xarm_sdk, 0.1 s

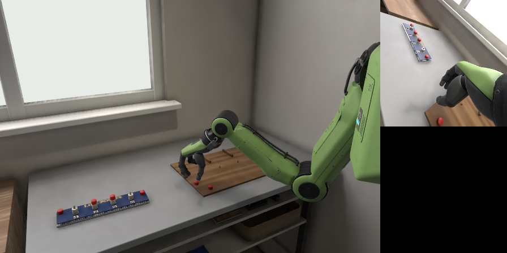R 540 -199 72, 0 -3 -100, 99 -12 1, 27, tips 15 26 125, 23 68 126, 6 68 125, -10 40 66. Base. Camera 227 548 538, 37 -86 -34, -92 -39 -1
arm.set_servo_cartesian([539.8, -198.6, 72.4, 179.6, 1.4, 83.2])
arm.set_gripper_position(241)
arm.move_thumb(14.8, 25.6, 124.9)
arm.move_index(23.2, 68.1, 125.8)
arm.move_middle(6.2, 67.7, 125.3)
arm.move_ring(-9.8, 40.1, 65.8)
base.move(0.0, 0.0, 0.0)

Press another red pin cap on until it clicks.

arm.set_servo_cartesian([502.3, -226.7, 69.6, 179.7, 0.7, 75.2])
arm.set_gripper_position(240)
arm.move_thumb(14.8, 25.1, 124.9)
arm.move_index(23.4, 68.8, 125.3)
arm.move_middle(6.2, 67.5, 125.3)
arm.move_ring(-9.8, 40.0, 65.9)
base.move(-0.1, 0.0, 0.0)
